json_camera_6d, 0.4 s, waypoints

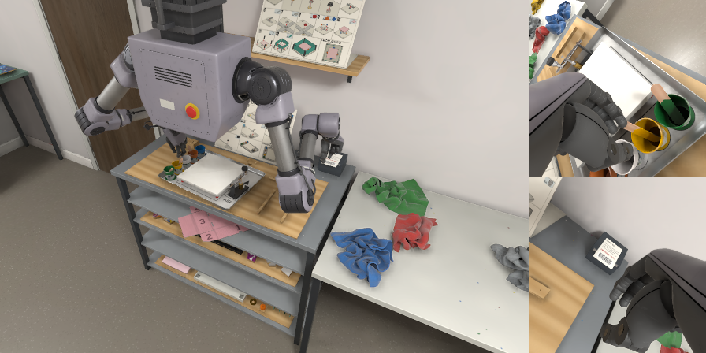R 251 -78 1360, -6 83 55, 45 -47 76, 31, tips 15 24 124, 22 69 125, 5 70 125, -11 40 66, -27 38 59. L -423 -115 1594, -7 63 78, -77 -53 36, 20, tips 15 -29 125, 22 -64 126, 5 -64 125, -11 -40 66, -27 -38 59. Base. Camera 1019, 2 -79 -61
{"right": {"position": [0.251, -0.078, 1.360], "rotation": [-0.889, -0.296, 0.348, 0.453, -0.468, 0.759], "gripper": 0.031, "thumb": [0.015, 0.024, 0.124], "index": [0.022, 0.069, 0.125], "middle": [0.005, 0.070, 0.125], "ring": [-0.011, 0.040, 0.066], "little": [-0.027, 0.038, 0.059]}, "left": {"position": [-0.423, -0.115, 1.594], "rotation": [-0.635, 0.570, -0.522, -0.769, -0.531, 0.355], "gripper": 0.020, "thumb": [0.015, -0.029, 0.125], "index": [0.022, -0.064, 0.126], "middle": [0.005, -0.064, 0.125], "ring": [-0.011, -0.040, 0.066], "little": [-0.027, -0.038, 0.059]}, "base": [0.000, 0.000, 0.000]}

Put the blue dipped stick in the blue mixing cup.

{"right": {"position": [0.250, -0.079, 1.361], "rotation": [-0.889, -0.296, 0.348, 0.453, -0.468, 0.759], "gripper": 0.032, "thumb": [0.015, 0.023, 0.125], "index": [0.022, 0.070, 0.125], "middle": [0.005, 0.071, 0.125], "ring": [-0.011, 0.040, 0.066], "little": [-0.028, 0.038, 0.059]}, "left": {"position": [-0.458, -0.208, 1.677], "rotation": [-0.448, 0.538, -0.714, -0.870, -0.446, 0.210], "gripper": 0.020, "thumb": [0.015, -0.029, 0.125], "index": [0.022, -0.064, 0.126], "middle": [0.005, -0.064, 0.125], "ring": [-0.011, -0.040, 0.066], "little": [-0.027, -0.038, 0.059]}, "base": [0.000, 0.000, 0.000]}
